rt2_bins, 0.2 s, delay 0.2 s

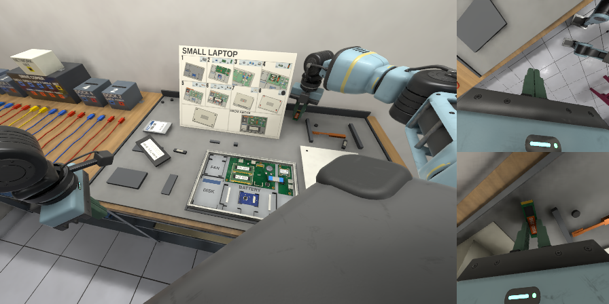R 523 -607 45, 1 1 -100, -88 -47 -1, 16. L 464 146 95, 0 0 -100, -100 0 0, 0. Base. Head -32 50. Camera 191 -41 474, 55 -34 -77, -53 -85 0

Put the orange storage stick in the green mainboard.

0 102 149 129 128 128 139 223 128 128 128 128 128 128 243 128 128 128 128 128
